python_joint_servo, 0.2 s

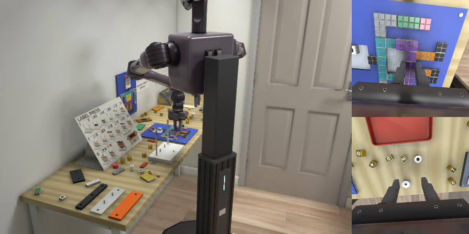R joints 73 62 -96 85 -68 -6 82, 473 -380 111, 0 0 -100, 51 -86 0, 47. L joints 69 -5 -113 82 -66 -18 -61, 319 -87 41, 0 0 -100, -86 -51 0, 20. Torso joints 900. Base. Camera -1095 1026 766, 74 -58 -34, -61 -79 1
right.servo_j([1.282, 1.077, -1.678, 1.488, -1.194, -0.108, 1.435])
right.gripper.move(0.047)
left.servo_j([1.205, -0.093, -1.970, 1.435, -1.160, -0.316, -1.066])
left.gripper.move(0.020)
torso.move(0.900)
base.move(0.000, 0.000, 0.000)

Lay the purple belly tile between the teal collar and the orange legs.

left.servo_j([1.206, -0.089, -1.970, 1.439, -1.160, -0.316, -1.066])
left.gripper.move(0.011)
